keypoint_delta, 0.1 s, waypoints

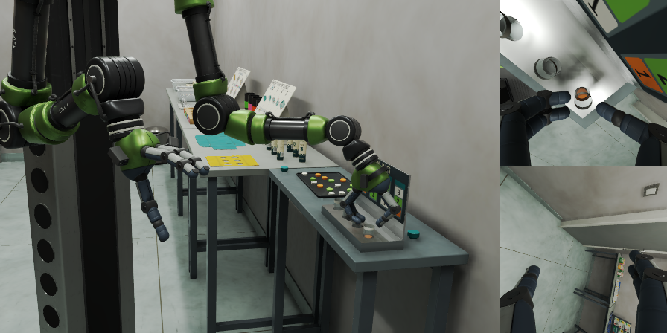R -107 254 731, 65 54 -54, 42 -84 -34, 126, tips 0 -75 146, 12 74 147, -12 74 147. L 298 431 1107, 6 100 -4, 80 -7 -60, 33, tips 0 25 130, 12 -25 131, -12 -25 131. Base. Camera 484, 1 26 97, 100 -3 0

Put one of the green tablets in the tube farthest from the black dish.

R500500500500500500500500499i500500500m500500500 L501491501502499497495500502t500500500i500500500m500500500 B500500500
